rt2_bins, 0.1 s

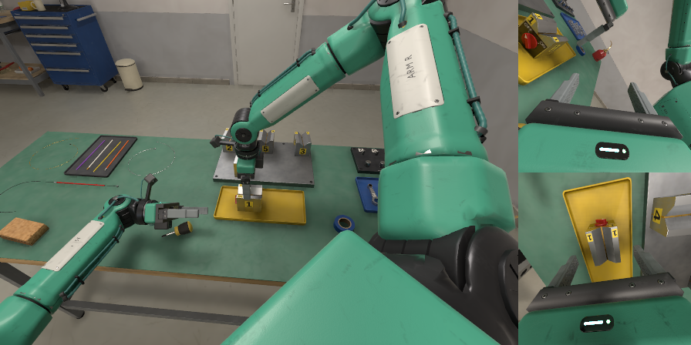R 528 -361 115, 0 -1 -100, 72 -70 1, 99. L 514 -180 134, -66 -75 1, -49 44 75, 88. Camera 118 -55 648, 55 -47 -69, -65 -76 0

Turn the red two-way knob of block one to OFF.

0 127 128 134 128 128 128 26 128 128 128 128 128 128 51
